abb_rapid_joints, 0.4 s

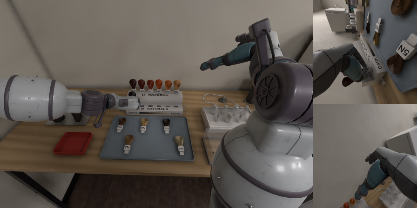R joints 61 -12 -17 139 -7 -89 60, 672 25 402, 62 68 -39, 79 -52 33, 119, tips 21 -14 152, 30 130 154, 6 130 155. L joints -47 98 52 122 1 -22 20, 710 397 69, 76 34 -55, -42 91 -2, 8, tips 23 -37 154, 24 -77 155, 9 -55 81. Torso joints 400. Camera 226 35 541, 71 32 -63, 42 -91 0
T_ROB_R: MoveAbsJ [61.4,-11.9,-16.7,138.7,-7.1,-88.5,59.8], vmax, fine, tool0;
T_ROB_R: g_MoveTo 119.0;
T_ROB_R: Set_thumb [21.3,-13.6,151.9];
T_ROB_R: Set_index [29.9,129.6,153.6];
T_ROB_R: Set_middle [5.7,130.3,154.5];
T_ROB_L: MoveAbsJ [-47.1,98.4,52.2,122.1,0.9,-22.4,19.6], vmax, fine, tool0;
T_ROB_L: g_MoveTo 8.2;
T_ROB_L: Set_thumb [22.8,-37.2,153.7];
T_ROB_L: Set_index [23.5,-76.8,154.8];
T_ROB_L: Set_middle [9.1,-54.8,80.9];
Set_torso [399.6];

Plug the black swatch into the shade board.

T_ROB_R: Set_thumb [21.2,-13.5,151.9];
T_ROB_L: MoveAbsJ [-45.7,98.2,51.7,122.6,3.2,-23.2,18.0], vmax, fine, tool0;
T_ROB_L: g_MoveTo 0.0;
T_ROB_L: Set_thumb [23.8,-42.2,152.7];
T_ROB_L: Set_index [24.5,-72.8,153.8];
T_ROB_L: Set_middle [9.1,-54.8,82.8];
